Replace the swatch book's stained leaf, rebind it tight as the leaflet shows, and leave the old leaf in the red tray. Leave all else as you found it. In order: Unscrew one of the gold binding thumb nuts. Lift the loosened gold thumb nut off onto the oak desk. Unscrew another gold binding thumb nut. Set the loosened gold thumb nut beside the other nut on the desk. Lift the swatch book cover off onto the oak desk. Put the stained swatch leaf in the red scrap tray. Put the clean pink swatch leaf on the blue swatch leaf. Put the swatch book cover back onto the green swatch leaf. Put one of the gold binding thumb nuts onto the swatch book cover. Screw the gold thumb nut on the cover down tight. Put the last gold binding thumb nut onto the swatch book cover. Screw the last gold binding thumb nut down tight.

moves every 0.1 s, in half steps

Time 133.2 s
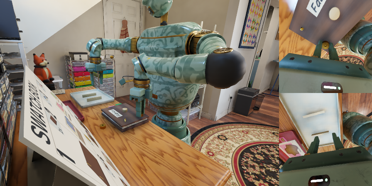C518 R437554462500600500578500563044e426492533 L506569392500600501546499589022e553509337

L500498500497606500500
L500498500499606501500
L500500500499604501500
L500498500497604500500e504522504
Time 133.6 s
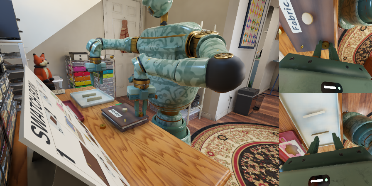C518 R437554462500600500578500563044e426492533 L506569392500600501598499522022e554511337

L500498500496604502500
L501500501499604501500
L501500501499604501500
L501500501499604501500
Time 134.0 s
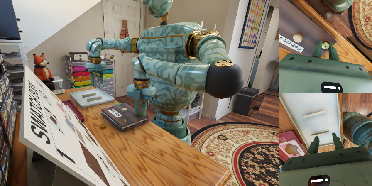C518 R437554462500600500578500563044e426492533 L506569392500600500585500448022e555516338

L501500501499604499500
L501500501499604499500e503522505
L501500501499604501500
L500500500499604501500
